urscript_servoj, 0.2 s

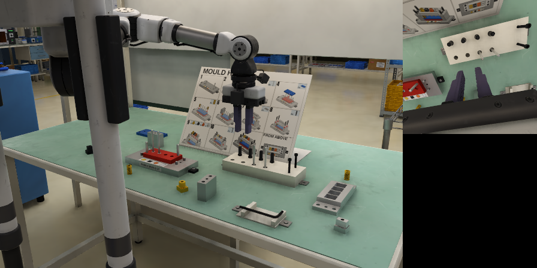R joints -25 104 95 118 80 79 -81, 601 -240 140, 0 0 -100, -18 -98 0, 22. Torso joints 662. Base. Camera -385 -573 452, 86 41 -30, 42 -91 -2
servoj([-0.4365, 1.8074, 1.6598, 2.0533, 1.4001, 1.3829, -1.4053])
rq_move(205)
set_torso([0.662])
set_base([0.000, 0.000, 0.0000])

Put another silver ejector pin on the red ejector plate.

servoj([-0.3558, 1.7882, 1.6905, 1.9993, 1.4240, 1.3668, -1.4309])
